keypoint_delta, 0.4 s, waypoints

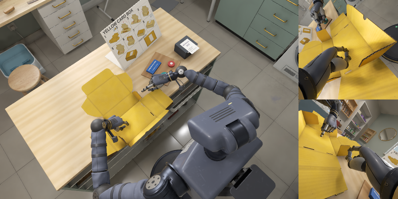R -4 1118 614, -52 85 -13, -82 -53 -20, 0, tips 33 78 94, 29 110 121, 6 40 64, -10 37 58, -22 37 54. L -196 1145 362, -9 99 -9, -69 -13 -71, 0, tips 33 -78 95, 29 -110 122, 6 -40 64, -10 -38 59, -22 -37 55. Base. Camera 2025, -1 90 44, 100 1 0

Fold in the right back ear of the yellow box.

R480505515485492498486490499t500500500i500500500m500500500r500500500l500500500 L503512501493497492492499491t500500501i500504501m500500500r500500500l500500500 B500500500
